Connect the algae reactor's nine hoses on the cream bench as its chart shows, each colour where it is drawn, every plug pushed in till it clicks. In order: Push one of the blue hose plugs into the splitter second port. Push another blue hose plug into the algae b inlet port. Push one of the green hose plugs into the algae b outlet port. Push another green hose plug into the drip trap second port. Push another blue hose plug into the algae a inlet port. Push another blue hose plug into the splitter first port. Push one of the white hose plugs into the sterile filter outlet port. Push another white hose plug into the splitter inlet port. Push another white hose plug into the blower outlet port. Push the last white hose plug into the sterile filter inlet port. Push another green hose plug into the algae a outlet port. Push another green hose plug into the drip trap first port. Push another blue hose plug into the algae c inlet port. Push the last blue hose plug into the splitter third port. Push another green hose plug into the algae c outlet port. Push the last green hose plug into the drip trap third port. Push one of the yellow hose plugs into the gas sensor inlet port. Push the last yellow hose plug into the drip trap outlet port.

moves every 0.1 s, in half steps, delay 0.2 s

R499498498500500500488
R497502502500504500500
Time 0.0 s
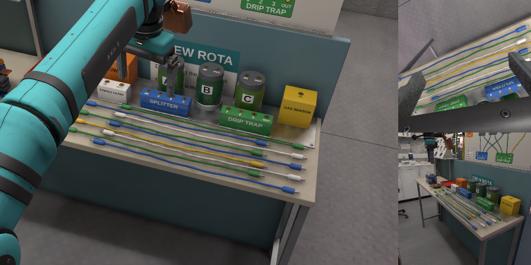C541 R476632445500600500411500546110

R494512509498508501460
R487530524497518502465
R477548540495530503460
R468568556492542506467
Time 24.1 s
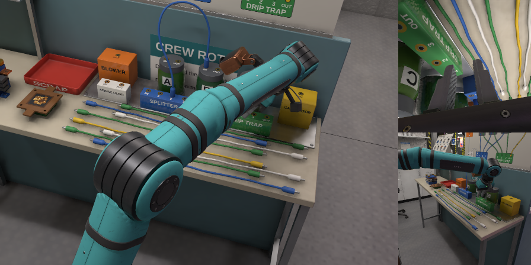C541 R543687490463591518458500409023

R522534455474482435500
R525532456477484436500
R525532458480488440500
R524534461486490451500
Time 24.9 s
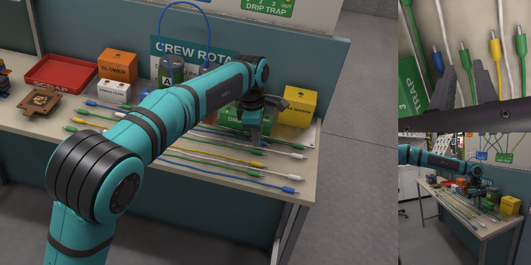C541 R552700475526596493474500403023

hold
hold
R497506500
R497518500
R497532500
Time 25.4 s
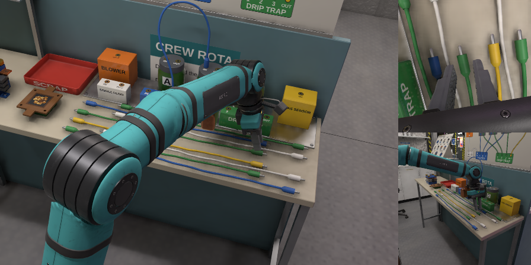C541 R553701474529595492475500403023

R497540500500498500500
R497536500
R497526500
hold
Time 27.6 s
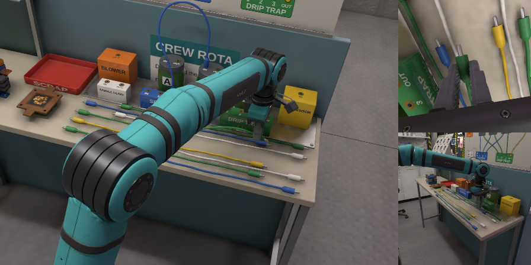C541 R552695479503600499460500408014

R489438561535536554500
R484442567538538551500
R476444570540542547500
R467448572542546544500
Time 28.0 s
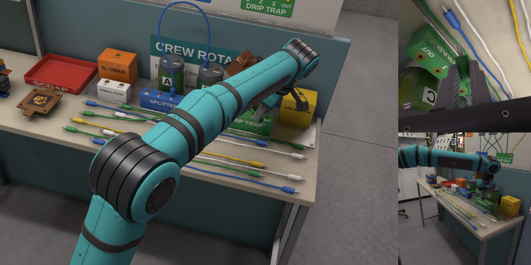C541 R550685489472594521441500419014

R459450570543548538500
R449452567543552534500
R441450563543554526500
R437450561543558524500
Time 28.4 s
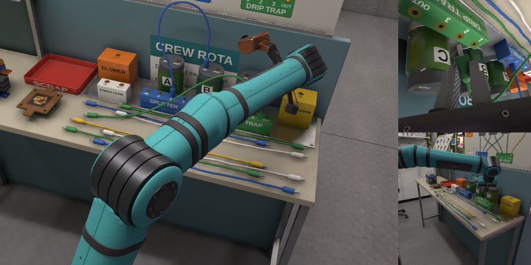C541 R544675503460573555419500441014

R434450556544558518500
R435452553544560514500
R436456555543556509500
R442464560538552505500
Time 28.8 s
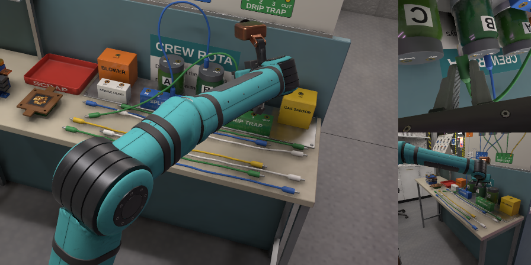C541 R534668513472554580405500467014

R455482565529542504500
R470500569520530501500
R482512566513518501500
R491518557
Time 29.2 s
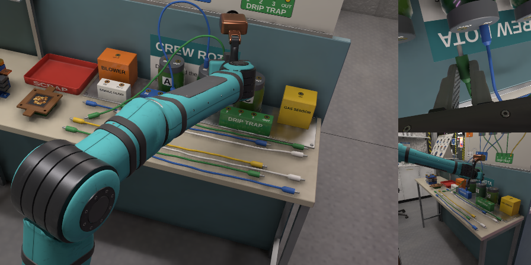C541 R525662524496534594400500496014

R497516541
R500510524
R500502510
hold
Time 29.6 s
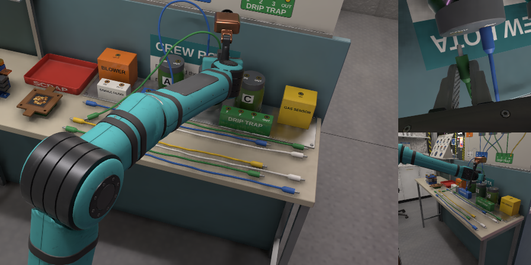C541 R524666533501531595400500501014

hold
hold
hold
hold
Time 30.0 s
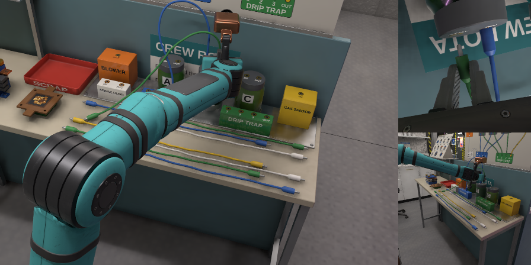C541 R524666534501531595400500501014

R500498497
hold
hold
hold
R499500498
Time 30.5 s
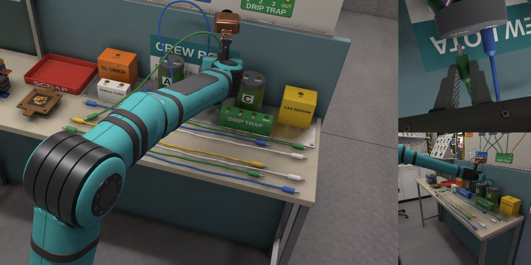C541 R524666534501531595400500501014

R499504498
R499512498502500499500
R499516498
R499518498
R499518498
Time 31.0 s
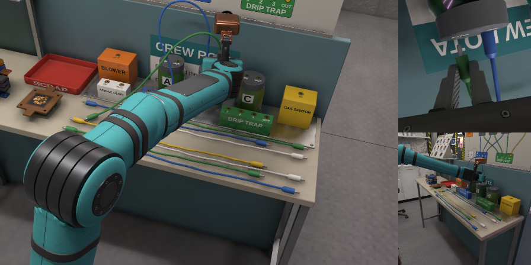C541 R524667534501530595400500501014

R499520498
R499522498
R499522498
R499520498
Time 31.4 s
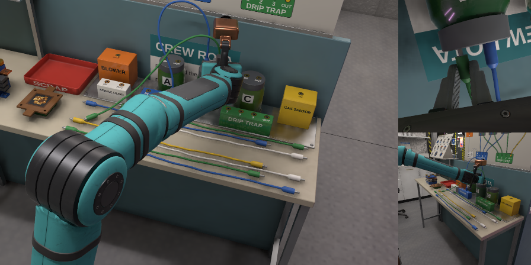C541 R524671534501529596400500501014

hold
hold
R500502497
R500496497
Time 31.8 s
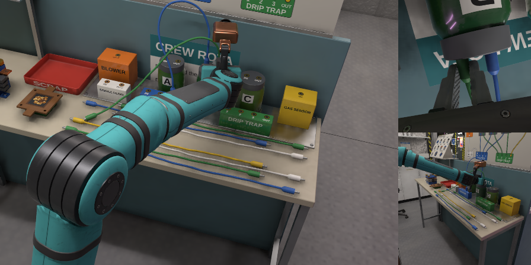C541 R524672534501529596400500501014

hold
hold
hold
R499496498499502498515
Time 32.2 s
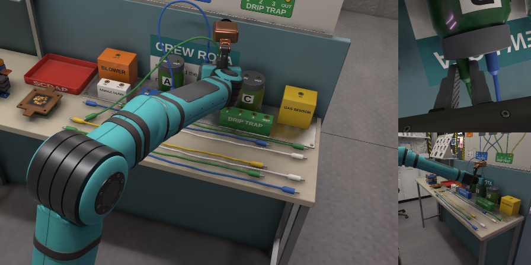C541 R524672534501530595400500501014

R499496498499502498506
hold
R498496497500500500500
R498494494
R500492486
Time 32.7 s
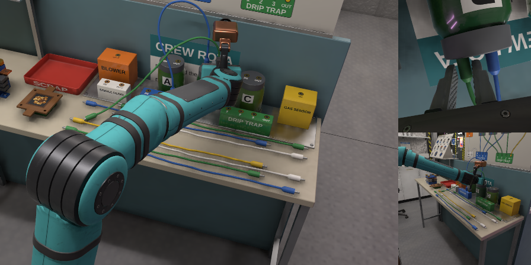C541 R524672534502530595400501502020

R498484470
R498478448
R491472428497500500500
R483472412493500500500
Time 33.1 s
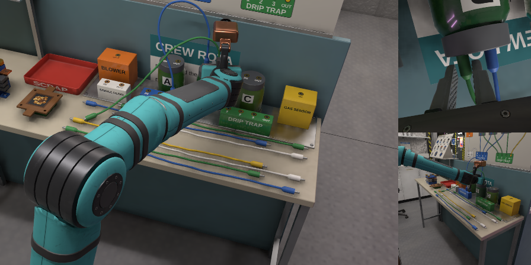C541 R524671531502530595400500502020

R465478405487500499500
R445490404478500500500
R427504409471500501503
R413512417465500502500
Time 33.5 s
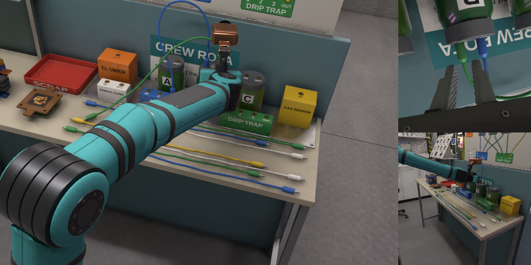C541 R521667518502533594400500502020

R407516426462500502500
R407518436462502502500
R410518451464506501500
R414518465467512501500
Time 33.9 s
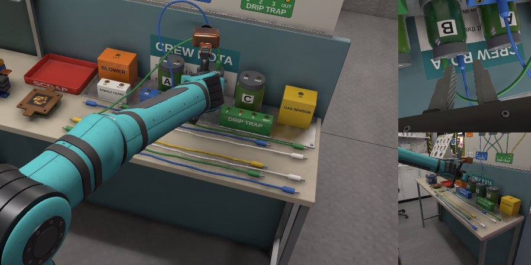C541 R507669503502550586400500502023

R415516476467514501500
R413518483468518503500
R406518487466520504500
R399520488465524505500
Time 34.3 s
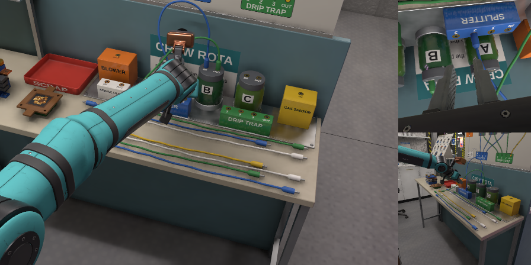C541 R492673496506567574400500507023

R393522489462528509500
R391526491462534509500
R390528496465542512500
R391532501468550513500
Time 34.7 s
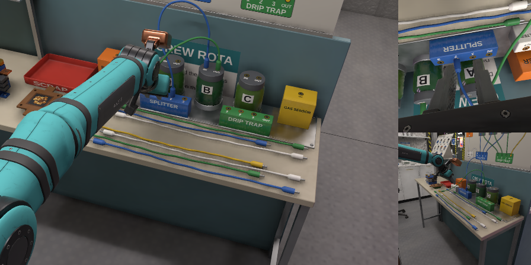C541 R474677494512581557402500521023

R392536509471556515500
R394540515473560517500
R400542524475564520500
R404544530478566520500
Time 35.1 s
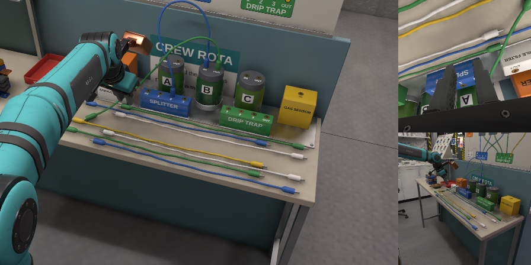C541 R453683495519593532414500552023

R410544536480566521500
R413546536483564521500
R425546533488558521500
R441544527491548518500
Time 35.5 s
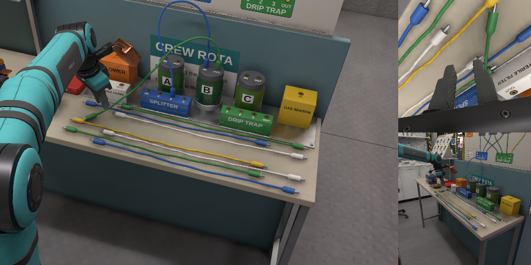C541 R438690500518597514438500578023

R462536519495534513500
R481528511
R493516505500508503500
hold
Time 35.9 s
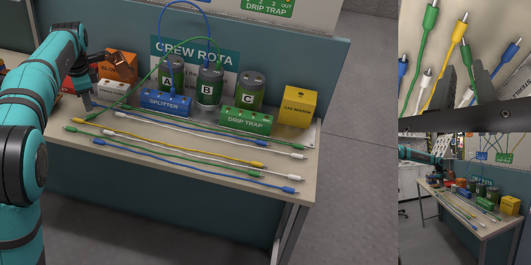C541 R426698505510599503465500594023

hold
hold
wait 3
R503496498
hold
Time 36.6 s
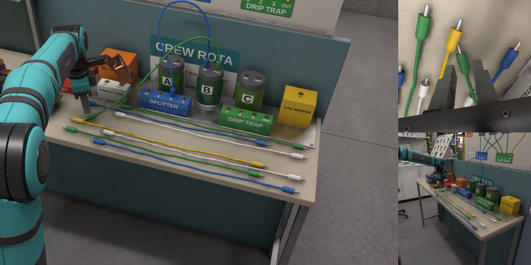C541 R425701506509600503468500595023

hold
hold
R503506498500496503500
R506516498497494507500
R510530500497494507500
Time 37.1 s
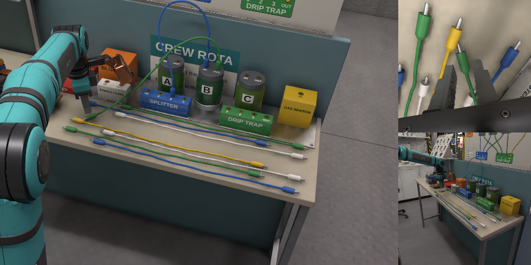C541 R426701506509600503468500595023

R511536502499496506500
R511532502
R510522500
R506510498
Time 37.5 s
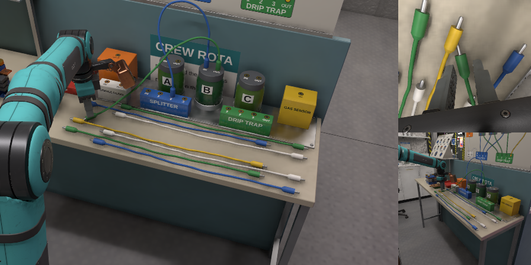C541 R427705506505600502465500594023

hold
hold
hold
R502498499500498500477
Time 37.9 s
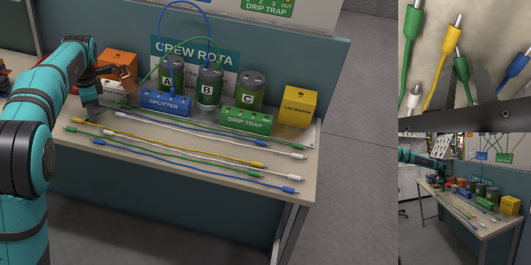C541 R428709507505600502465500594023

hold
hold
hold
hold
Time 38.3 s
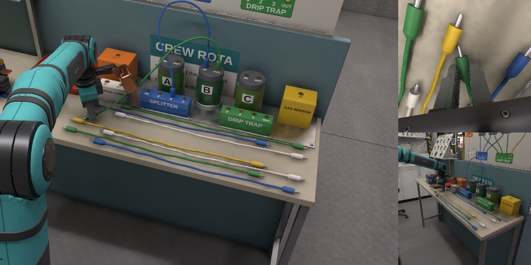C541 R428709507505600502464500593014

hold
R499490498
R499482496
R506470491502494499500
R516462484502486496500
R532458473504474492500
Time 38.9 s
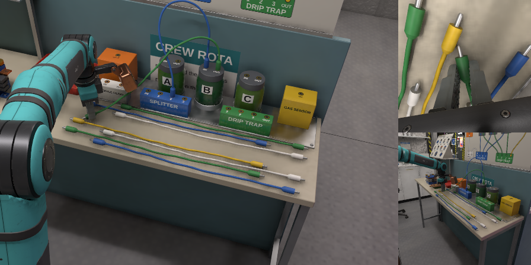C541 R428707507505600502464500593014

R549458461508462487500
R566462451510448483500
R577464446513440481500
R583466444516436481500
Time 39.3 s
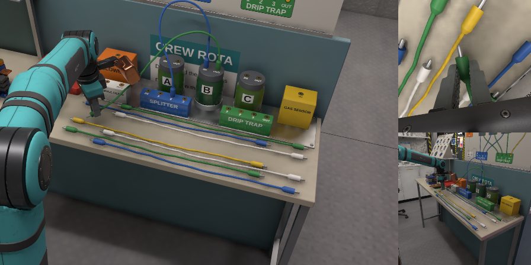C541 R434701502509599506448500586014

R585468443519436482500
R587468447521438485500
R589466453521438488500
R591464463519442492500
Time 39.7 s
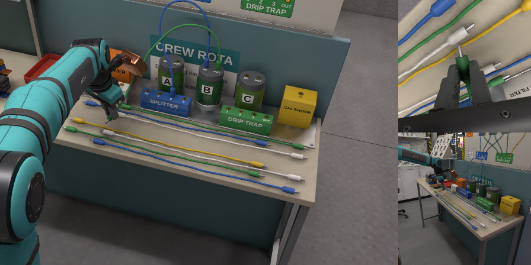C541 R448695493515597521419500559014

R595462473517446493500
R599462485517450493500
R599464492518452495500
R598470497519456496500
